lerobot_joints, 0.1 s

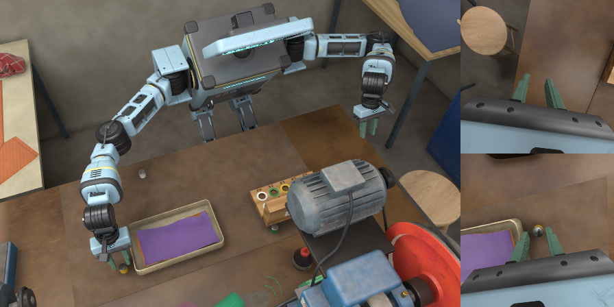R joints 122 57 -78 46 86 -81 -12, 640 -607 53, 25 0 -97, 0 -100 -1, 33. L joints 130 71 -81 116 86 -90 45, 511 361 113, 26 0 -96, 0 -100 0, 32. Torso joints 264. Base. Camera 1249 -464 1239, -58 22 -78, 37 93 -1
{"right_j1.pos": 122.5, "right_j2.pos": 57.1, "right_j3.pos": -78.3, "right_j4.pos": 45.7, "right_j5.pos": 85.7, "right_j6.pos": -80.8, "right_j7.pos": -11.7, "right_grip.pos": 30, "left_j1.pos": 130.1, "left_j2.pos": 70.6, "left_j3.pos": -81.2, "left_j4.pos": 115.7, "left_j5.pos": 86.2, "left_j6.pos": -90.1, "left_j7.pos": 45.0, "left_grip.pos": 29, "t1.pos": 263.5, "forward.pos": 0.0, "left.pos": 0.0, "turn_left.pos": 0.0}

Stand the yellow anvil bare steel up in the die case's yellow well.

{"right_j1.pos": 123.3, "right_j2.pos": 57.2, "right_j3.pos": -80.0, "right_j4.pos": 46.0, "right_j5.pos": 86.7, "right_j6.pos": -80.3, "right_j7.pos": -11.5, "right_grip.pos": 30, "left_j1.pos": 130.3, "left_j2.pos": 70.6, "left_j3.pos": -81.1, "left_j4.pos": 115.7, "left_j5.pos": 86.3, "left_j6.pos": -90.3, "left_j7.pos": 45.0, "left_grip.pos": 29, "t1.pos": 262.1, "forward.pos": -0.1, "left.pos": -0.3, "turn_left.pos": 0.0}
